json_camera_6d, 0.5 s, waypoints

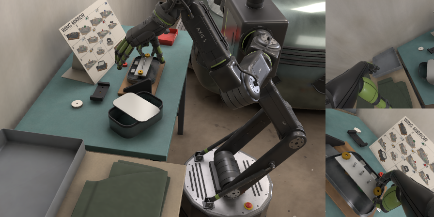R -76 -275 1748, 1 77 64, -100 6 -6, 31, tips 15 24 124, 24 70 125, 7 70 125, -10 42 63, -22 40 56. L -61 -135 981, -1 77 63, 100 -4 6, 96, tips 15 12 123, 21 -106 124, 4 -106 125, -13 -107 122, -28 -104 102. Base. Camera 1791, 1 -77 -63
{"right": {"position": [-0.076, -0.275, 1.748], "rotation": [0.083, 0.639, -0.765, -0.997, 0.058, -0.060], "gripper": 0.031, "thumb": [0.015, 0.024, 0.124], "index": [0.024, 0.070, 0.125], "middle": [0.007, 0.070, 0.125], "ring": [-0.010, 0.042, 0.063], "little": [-0.022, 0.040, 0.056]}, "left": {"position": [-0.061, -0.135, 0.981], "rotation": [-0.077, -0.633, 0.770, 0.997, -0.044, 0.064], "gripper": 0.096, "thumb": [0.015, 0.012, 0.123], "index": [0.021, -0.106, 0.124], "middle": [0.004, -0.106, 0.125], "ring": [-0.013, -0.107, 0.122], "little": [-0.028, -0.104, 0.102]}, "base": [0.000, 0.000, 0.000]}

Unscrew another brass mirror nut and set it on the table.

{"right": {"position": [-0.078, -0.275, 1.745], "rotation": [-0.733, 0.439, -0.520, -0.681, -0.464, 0.567], "gripper": 0.023, "thumb": [0.015, 0.028, 0.124], "index": [0.024, 0.066, 0.125], "middle": [0.007, 0.066, 0.125], "ring": [-0.010, 0.040, 0.066], "little": [-0.021, 0.039, 0.060]}, "left": {"position": [-0.061, -0.135, 0.981], "rotation": [-0.077, -0.633, 0.770, 0.997, -0.043, 0.065], "gripper": 0.096, "thumb": [0.015, 0.012, 0.123], "index": [0.021, -0.106, 0.124], "middle": [0.004, -0.106, 0.125], "ring": [-0.013, -0.107, 0.122], "little": [-0.028, -0.104, 0.102]}, "base": [0.000, 0.000, 0.000]}
